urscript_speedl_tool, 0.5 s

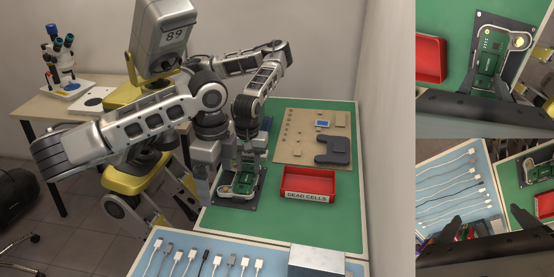R -26 491 588, 0 100 0, 39 0 92, 110. L 61 680 869, 0 100 0, -96 0 30, 40. Base. Camera 738, -5 54 84, 100 9 0

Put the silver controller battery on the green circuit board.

speedl(in_tool([0.000, 0.000, 0.000, 0.00, 0.00, 0.00]), a=5) # right
rq_move(0) # right
speedl(in_tool([-0.170, -0.096, -0.079, 0.00, -0.13, 0.02]), a=5) # left
rq_move(128) # left
set_base([0.000, 0.000, 0.000])
